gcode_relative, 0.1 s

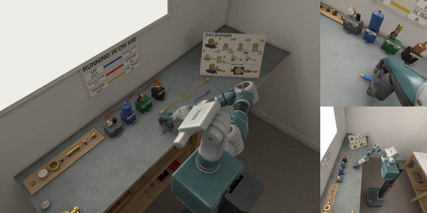R 473 -238 17, 0 24 -97, 100 0 0, 13, tips 17 27 106, 17 67 107, 6 43 74, -10 41 66, -21 39 60. Base. Camera -106 364 1227, 46 -45 -77, -72 -69 -3

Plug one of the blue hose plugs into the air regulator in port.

G91 G1 X0.4 Y1.6 Z-1.8 A0.0 B0.0 C0.0 S13.3
